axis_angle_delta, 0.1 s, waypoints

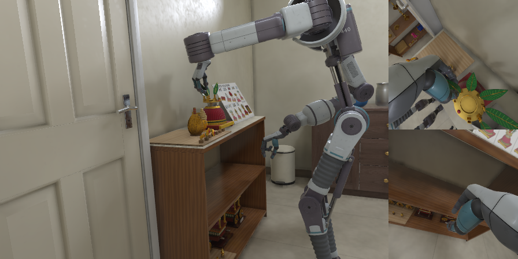R 358 -262 621, 11 16 -98, 98 -15 8, 15, tips 21 33 153, 23 82 155, 9 54 93. L 667 -20 1068, -2 -51 -86, -20 -84 50, 13, tips 21 -40 153, 34 -74 154, 9 -73 155. Base. Camera -133 1552 1119, 48 -86 -16, -87 -48 -6

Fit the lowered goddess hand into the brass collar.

right position: -0.1 0.0 0.0; rotation: -0.14 -0.02 0.99 0.6; gripper: 1.5; thumb: 0.0 0.1 -0.1; index: 0.0 0.0 -0.1; middle: 0.0 0.0 0.0
left position: 0.0 0.0 0.0; rotation: -0.01 0.02 1.00 0.5; gripper: 1.6; thumb: 0.0 0.0 0.0; index: 0.0 -0.1 0.0; middle: 0.0 -0.1 0.0
base: 0.0 -0.1 0.0
